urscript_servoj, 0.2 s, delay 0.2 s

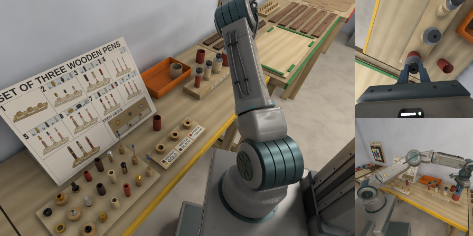R joints 63 59 -42 53 36 78 165, 175 -665 982, 0 0 -100, 99 15 0, 25. Torso joints 524. Base. Camera 216 312 1495, 12 -67 -73, -97 -23 5
servoj([1.0996, 1.0321, -0.7384, 0.9281, 0.6291, 1.3696, 2.8815])
rq_move(197)
set_torso([0.524])
set_base([0.000, 0.000, 0.0000])

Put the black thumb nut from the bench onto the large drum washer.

servoj([1.1020, 1.0264, -0.7352, 0.9205, 0.6298, 1.3741, 2.8761])
rq_move(162)
set_base([0.000, 0.000, 0.0013])
